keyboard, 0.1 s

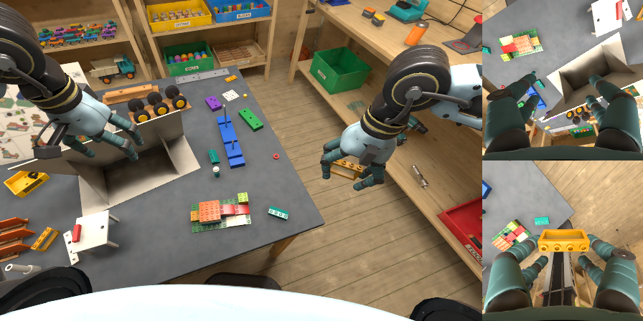R 224 381 221, -3 100 -8, 91 -1 -42, 60, tips 19 -36 131, 19 40 131, -19 33 131, -19 -31 131. L -267 332 258, 1 99 11, -100 0 9, 76, tips 19 46 131, 19 -46 132, -19 -46 131, -19 46 131. Base. Head 4 56. Camera 1465, 0 83 56, 100 0 0

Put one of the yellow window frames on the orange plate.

R> a24 f13 w1 q2 x15 thumb 0 2 0 index 0 -3 -1 middle 0 -3 -1 ring 0 3 -1
